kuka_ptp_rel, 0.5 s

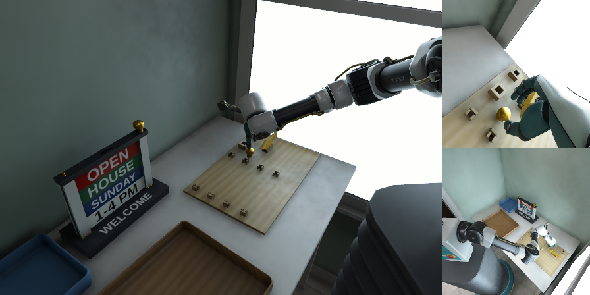R joints -24 60 85 27 -81 121, 214 -676 75, 0 0 -100, -43 -91 0, 39, tips 15 20 125, 24 74 125, 7 73 125, -10 40 66, -21 39 59. Torso joints 456. Base. Camera 438 218 698, -11 -81 -58, -99 11 3

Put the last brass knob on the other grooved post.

PTP_REL {A1 6.79, A2 -7.90, A3 -7.67, A4 -7.50, A5 1.73, A6 -5.28}
GRIP(38.3)
